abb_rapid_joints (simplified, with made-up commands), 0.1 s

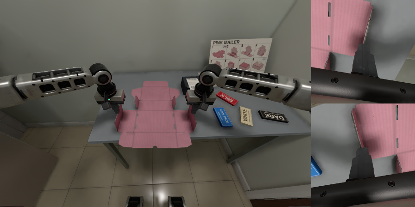R joints 74 44 -88 99 77 -82 56, 443 -187 89, 2 1 -100, 1 100 1, 0. L joints 77 44 -92 98 79 -80 55, 444 191 88, 1 -1 -100, 1 100 -1, 0. Torso joints 464. Base. Head 0 49. Camera 110 0 515, 67 0 -75, 0 -100 0
T_ROB_R: MoveAbsJ [74.0,44.1,-88.2,99.3,77.0,-81.7,56.4], v10, fine, tool0;
T_ROB_R: g_MoveTo 0.0;
T_ROB_L: MoveAbsJ [76.5,44.2,-91.5,98.4,79.1,-80.0,54.8], v10, fine, tool0;
T_ROB_L: g_MoveTo 0.0;
Set_torso [463.9];
Set_base [0.0,0.0,0.0];
Set_head [0.1,48.6];

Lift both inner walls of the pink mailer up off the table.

T_ROB_R: MoveAbsJ [75.1,45.1,-87.5,101.5,78.0,-83.8,57.1], v100, fine, tool0;
T_ROB_R: g_MoveTo 40.0;
T_ROB_L: MoveAbsJ [77.9,45.2,-91.0,100.6,80.0,-82.6,55.8], v100, fine, tool0;
T_ROB_L: g_MoveTo 40.0;
Set_torso [461.1];
Set_base [0.2,0.0,0.0];
